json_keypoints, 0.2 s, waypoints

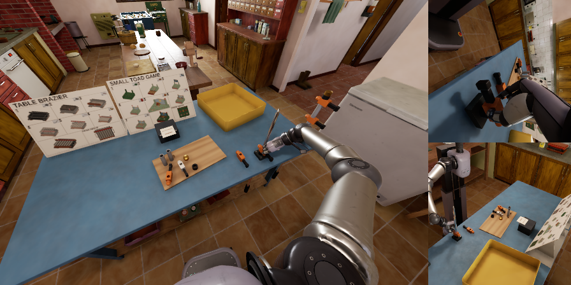R 500 -403 61, 40 7 -91, -17 99 0, 11, tips 13 23 104, 13 55 105, 6 37 52, -8 36 47. Base. Head -15 49. Camera 127 -23 658, 64 -17 -75, -26 -97 0
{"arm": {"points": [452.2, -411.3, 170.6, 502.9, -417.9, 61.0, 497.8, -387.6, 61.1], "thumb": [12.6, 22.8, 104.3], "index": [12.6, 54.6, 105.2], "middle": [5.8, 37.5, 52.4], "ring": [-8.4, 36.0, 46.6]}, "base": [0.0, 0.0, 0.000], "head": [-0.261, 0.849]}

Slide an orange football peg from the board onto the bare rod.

{"arm": {"points": [451.4, -412.2, 170.1, 502.4, -419.2, 60.6, 496.8, -387.3, 60.7], "thumb": [12.3, 20.6, 104.4], "index": [12.5, 55.8, 105.3], "middle": [5.7, 37.6, 53.3], "ring": [-8.3, 35.5, 47.0]}, "base": [-0.1, -0.1, 0.001], "head": [-0.253, 0.842]}
